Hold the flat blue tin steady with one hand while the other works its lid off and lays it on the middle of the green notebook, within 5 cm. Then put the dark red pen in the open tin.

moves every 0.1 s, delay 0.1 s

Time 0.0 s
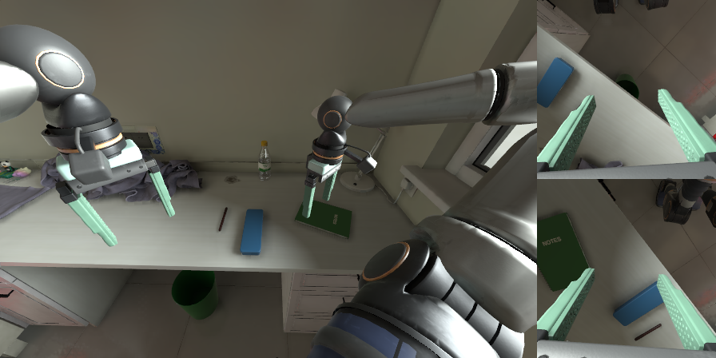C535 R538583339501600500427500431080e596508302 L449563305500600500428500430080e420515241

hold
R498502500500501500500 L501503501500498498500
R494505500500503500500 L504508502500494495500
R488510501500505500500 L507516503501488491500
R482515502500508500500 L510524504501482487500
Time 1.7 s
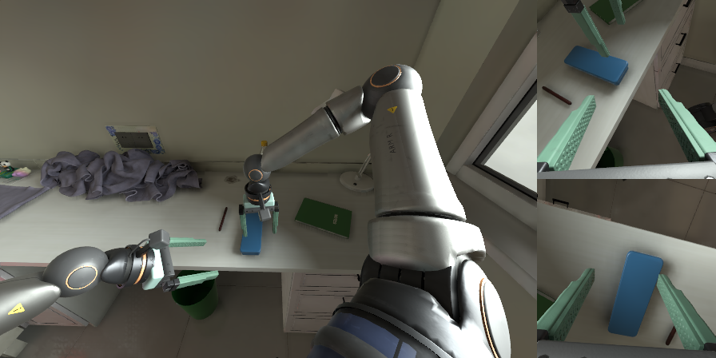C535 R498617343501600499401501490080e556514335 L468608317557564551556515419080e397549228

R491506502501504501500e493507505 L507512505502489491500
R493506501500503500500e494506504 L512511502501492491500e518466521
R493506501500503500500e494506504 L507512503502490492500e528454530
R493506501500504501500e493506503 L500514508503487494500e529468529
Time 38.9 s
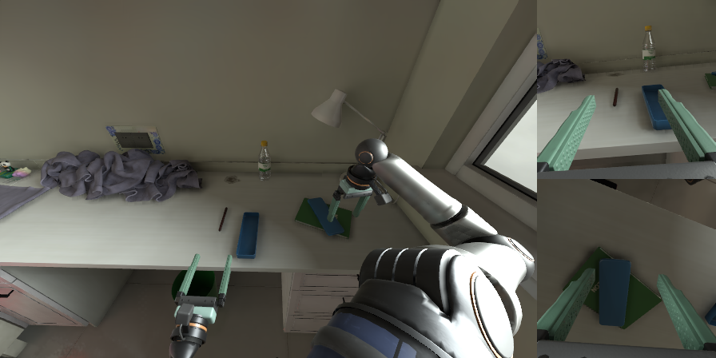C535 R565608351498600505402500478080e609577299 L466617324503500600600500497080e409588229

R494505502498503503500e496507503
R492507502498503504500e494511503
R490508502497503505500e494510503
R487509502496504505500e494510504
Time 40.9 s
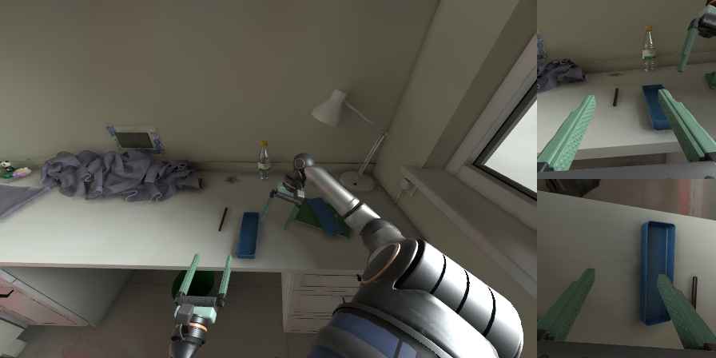C535 R508624358463588471407464511080e576595323 L466617324503500600600500497080e409588229

R458499502498500498500e470493518
R460498503499500497500e470490517
R462496504500500496500e470486517
R465494506502501496500e472484516
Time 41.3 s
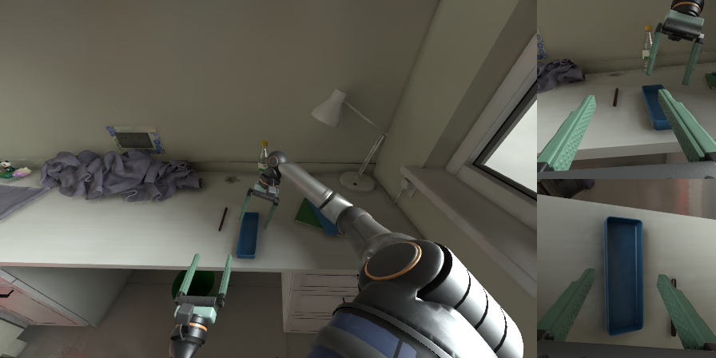C535 R490624359467589468406469512080e562592331 L466617324503500600600500497080e409588229

R469493507503501495500e474482515
R472492508504502494500e475480514
R475490510505502494500e477478512
R479490512507502494500e478477510
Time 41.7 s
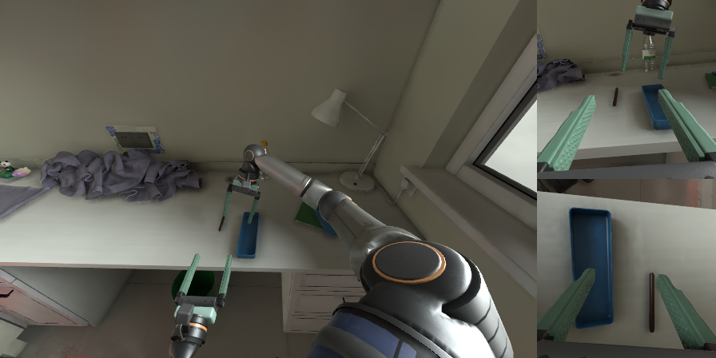C535 R476620362474593473404477513080e550584338 L466617324503500600600500497080e409588229

R481490514508502494500e478477509
R482492514509502494500e479478507
R484493515509502493500e478479505
R486495515510501493500e480480503
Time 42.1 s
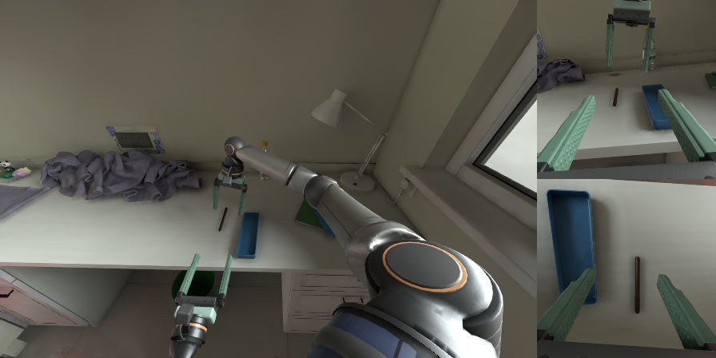C535 R468616368483597485402485513080e540574342 L466617324503500600600500497080e409589229

R486497515511499494500e480482502
R488499514511498494500e482486500
R489499513511498494500e482488499
R490499512510498495500e484491498
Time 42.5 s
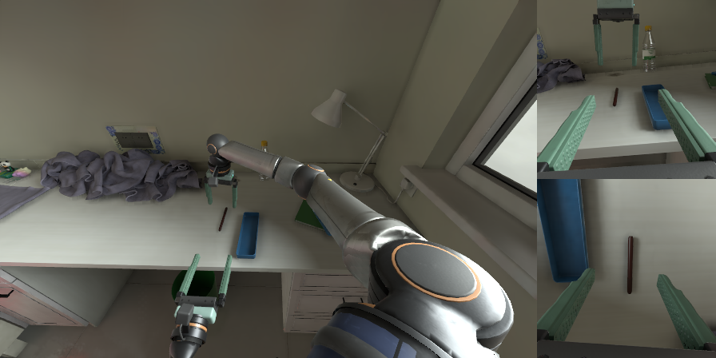C535 R463615375493600501401493510080e531566343 L466617324503500600600500497080e409588229

R492498511509498496500e488492498
R493498509508498496500e489492498
R495498507507498497500e491495499
R496498505505498498500e494497499
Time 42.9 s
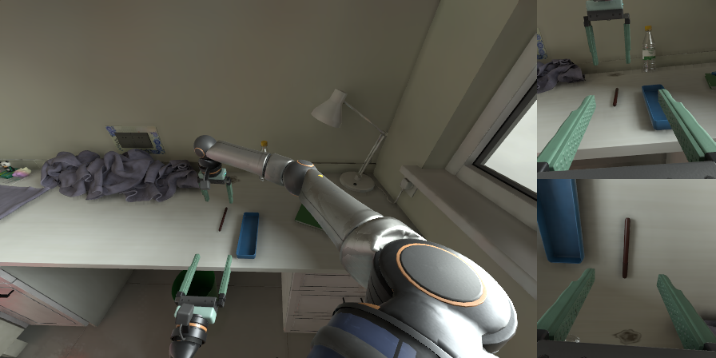C535 R459614379500599514400499507080e525562342 L466618324503500600600500497080e409588229

R498499504e496496500
R499499502501500499500e498498499
hold
hold
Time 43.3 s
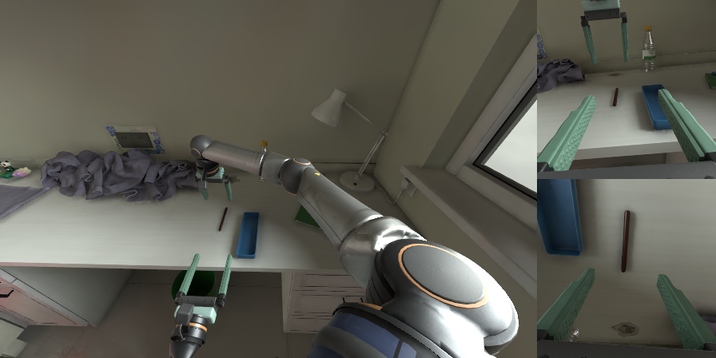C535 R459614381501598517400500506080e523561342 L466617324503500600600500497080e409588229

hold
R500510499500500501488
R501522499500499501465
R501534499
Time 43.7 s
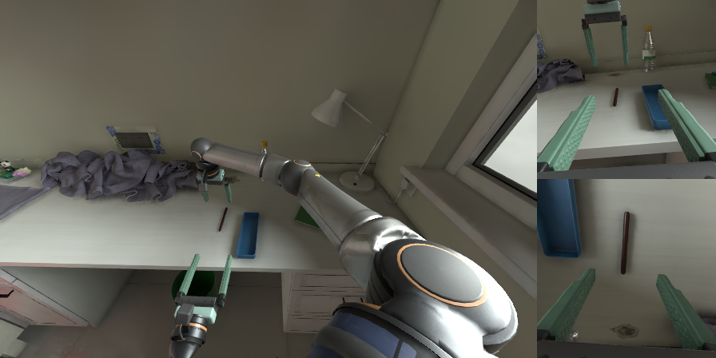C535 R459617381501598518400500505074e523562342 L466617324503500600600500497080e409588229

R501540499500499500460
R501541498500499500500
R501537498500499500475
R500528499500499500500
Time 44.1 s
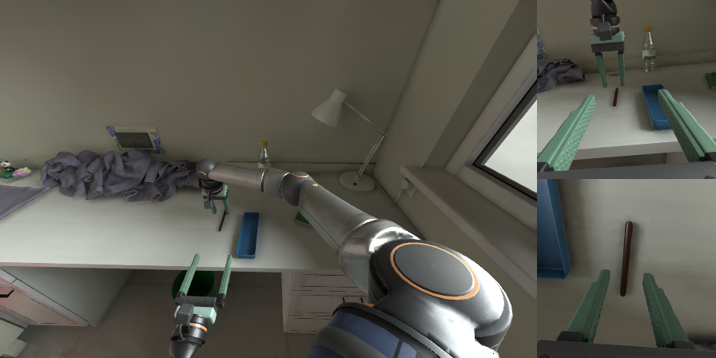C535 R459634380500598517400500504038e524570340 L466618324503500600600500497080e409588229

R500519500500499500467
R500509500
R500503500
hold
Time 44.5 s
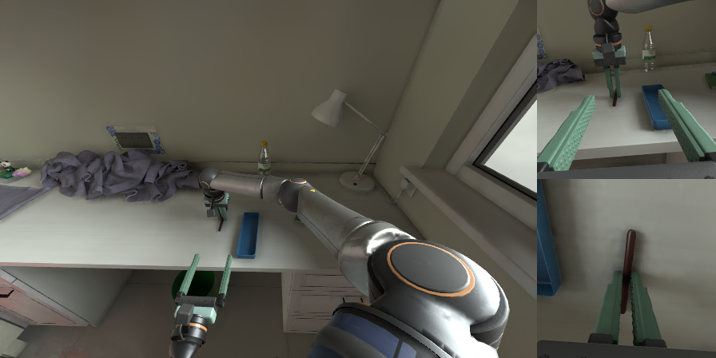C535 R459640380500598517400500503010e523574339 L466617324503500600600500497080e409588229

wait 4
R500499500
R500490500e502492503
R502478499
R510467494
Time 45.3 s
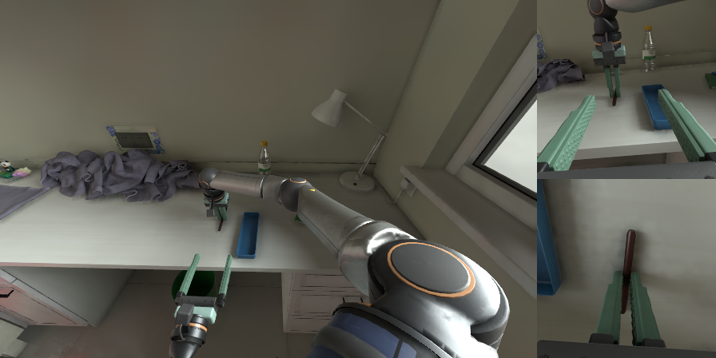C535 R459639380500598518400500503009e523572339 L466618324503500600600500497080e409588229

R520464486
R534474477 L500500500
R545488469
R551496465e559498502
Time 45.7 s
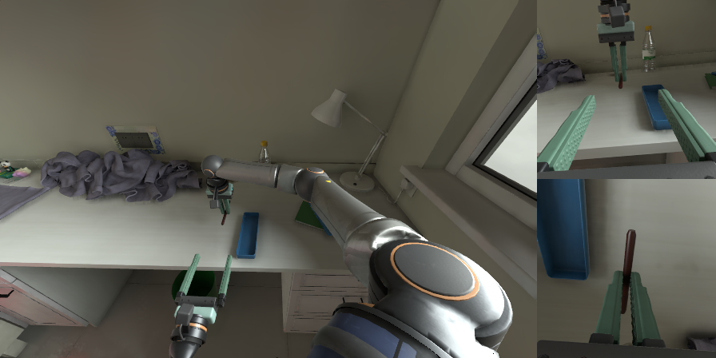C535 R467626374500598518400499503009e536568343 L466618324503500600600500497080e409588229

R549499467e554496498
R535508475e538500496
R517516488e516503497
R505514496
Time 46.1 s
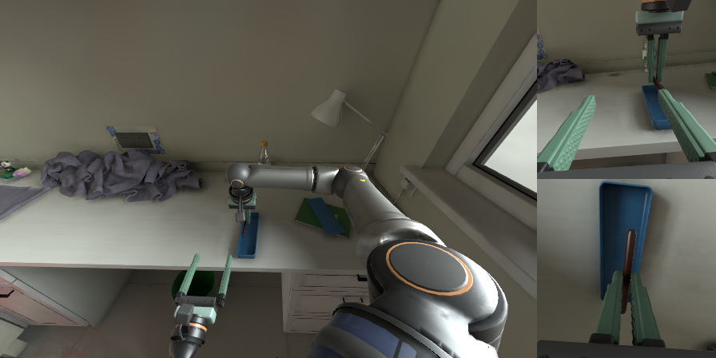C535 R486625361500598518400499503009e558568343 L466617324503500600600500497080e409588229

R501505499499500500500
hold
R500500500
R500502500
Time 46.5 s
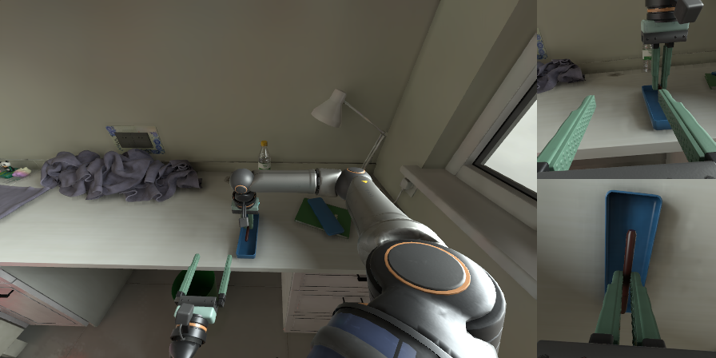C535 R488629360500599517400500503009e559568343 L466617324503500600600500497080e409588229

R500508500
R500515500
R499517500
R499516500
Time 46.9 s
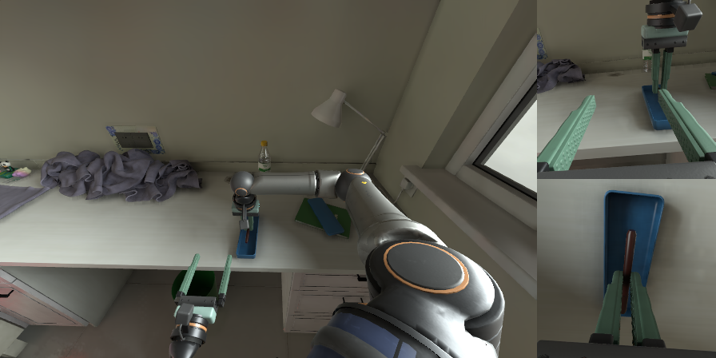C535 R488632360500599517400500503009e559569342 L466617324503500600600500497080e409588229

R500515500
R500513500
R500508500
R500503500500500500511
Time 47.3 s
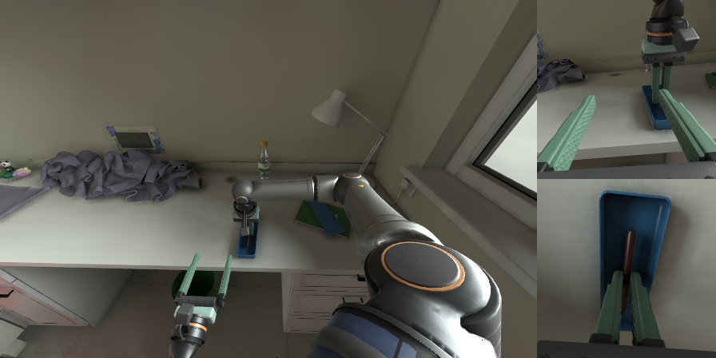C535 R488639360500599517400500503009e558572342 L466617324503500600600500497080e409588229

hold
hold
hold
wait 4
R500493500
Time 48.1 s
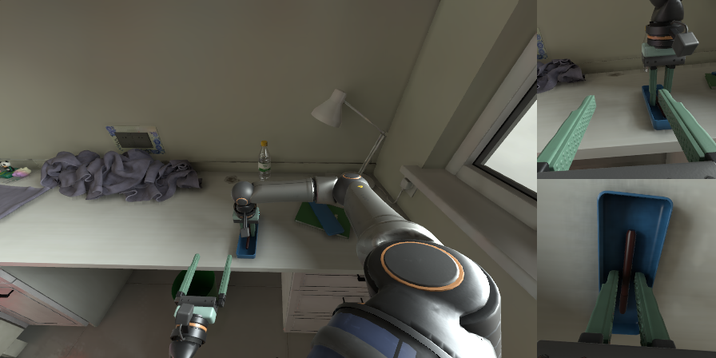C535 R488639360500599517400500503020e558572342 L466617324503500600600500497080e409588229

R500484500
R501474500
R502467500
R509461498
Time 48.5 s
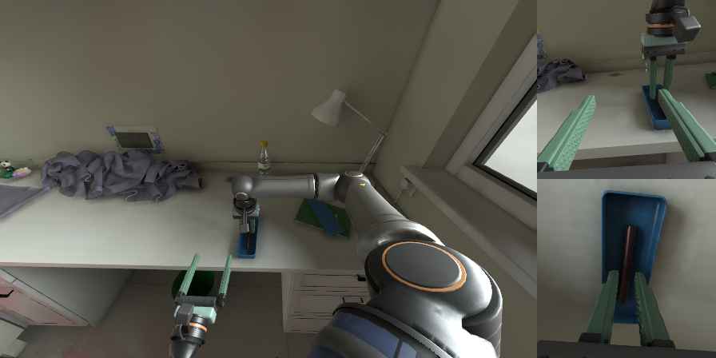C535 R488633360500599517400500503020e559570342 L466617324503500600600500497080e409588229

R517459495500500500540
R523462494500500500540
R524468494500500500540
R519476495500500499540e516486497
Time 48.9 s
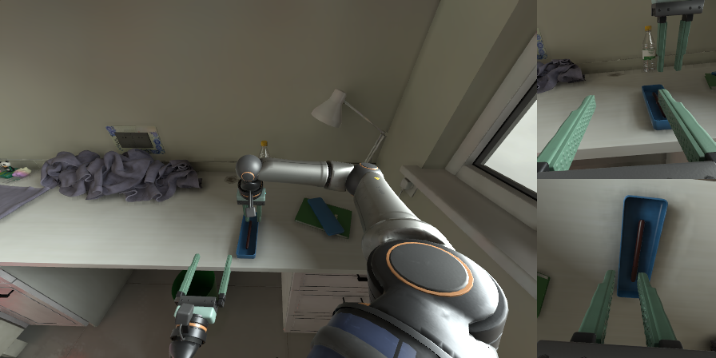C535 R494616358500598517400499503033e565564342 L466617324503500600600500497080e409588229

R513484497500500499539
R506493499
hold
R500500500
